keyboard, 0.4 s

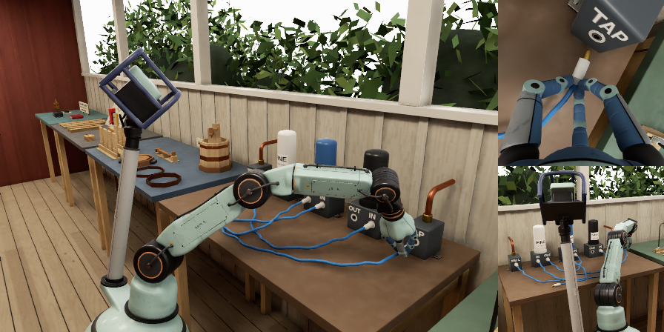R 445 554 942, 40 89 22, 61 -8 -79, 4, tips 0 -21 145, 4 0 146, -5 -1 146. Base. Camera 607, -1 29 96, 100 2 0

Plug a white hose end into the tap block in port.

> d10 r3 w10 e2 z49
